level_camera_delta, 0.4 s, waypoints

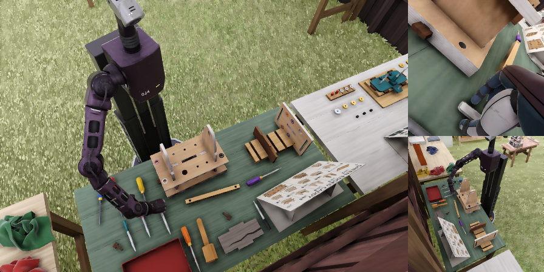R -205 1286 327, 2 100 1, 90 -3 44, 15, tips 12 20 104, 13 58 105, 5 36 62, -8 34 55, -18 33 50. Base. Camera 1300, 1 87 50, 100 -1 0

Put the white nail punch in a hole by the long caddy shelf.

R500500500500500500489t500507500i500491500m500500500r500500500l500500500 B500500500
